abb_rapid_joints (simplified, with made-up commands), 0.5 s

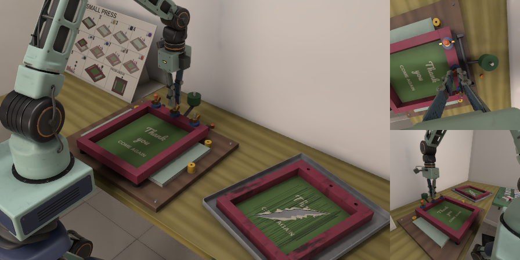R joints -9 29 -13 100 8 52 -96, 525 -9 929, 0 0 -100, 100 -2 0, 14. Torso joints 324. Base. Camera -387 -781 1621, 66 49 -56, 62 -79 3
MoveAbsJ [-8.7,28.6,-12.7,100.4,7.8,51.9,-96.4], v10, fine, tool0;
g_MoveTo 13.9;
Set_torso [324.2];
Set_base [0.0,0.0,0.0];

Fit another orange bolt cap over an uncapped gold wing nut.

MoveAbsJ [-8.5,29.2,-12.5,100.8,8.0,50.9,-96.6], v20, fine, tool0;
g_MoveTo 7.0;
